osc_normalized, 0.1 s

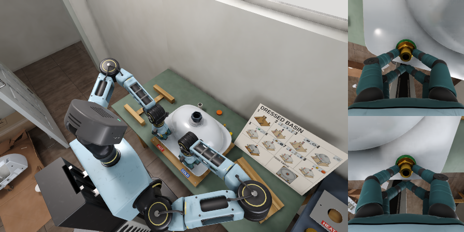R 318 -109 142, 0 0 -100, -1 -100 0, 22, tips 19 -19 130, 19 19 131, -19 5 126, -19 -5 125. L 321 106 142, 0 0 -100, 31 -95 0, 23, tips 18 19 131, 19 -20 131, -19 -6 126, -19 6 126. Base. Camera 82 -343 1013, 35 47 -81, 73 -68 -7

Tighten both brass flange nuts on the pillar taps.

[0.012, 0.023, -0.001, -0.004, 0.000, -0.331, 0.88, 0.000, 0.000, 0.000, 0.000, 0.000, 0.000, 0.000, 0.000, 0.000, 0.000, 0.000, 0.000, 0.009, 0.026, -0.001, -0.001, 0.000, -0.325, 0.86, 0.000, -0.007, -0.006, 0.000, 0.012, -0.006, 0.000, 0.008, -0.007, 0.000, -0.007, -0.006, 0.000, 0.000, 0.000]
